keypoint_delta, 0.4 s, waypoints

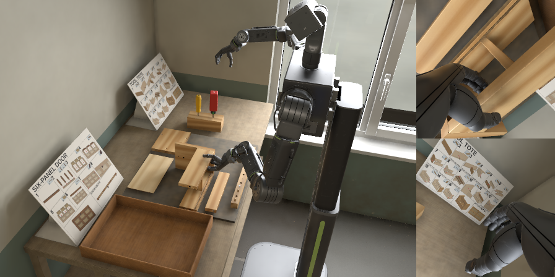R 101 1002 2089, -4 100 0, -92 -4 38, 62, tips 12 2 105, 17 76 105, 4 77 105, -10 77 102, -23 78 90. L 2 1164 1447, -95 -7 30, 7 -100 0, 34, tips 13 -15 104, 20 -62 105, 5 -62 105, -8 -35 51, -18 -34 47. Base. Camera 2134, 1 58 81, 100 -2 0

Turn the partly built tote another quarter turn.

R500500500504500498496499501t500500500i500500500m500501500r500500500l500500501 L502500499501505499501496499t500500501i500499500m500500500r500501504l500500501 B500500500
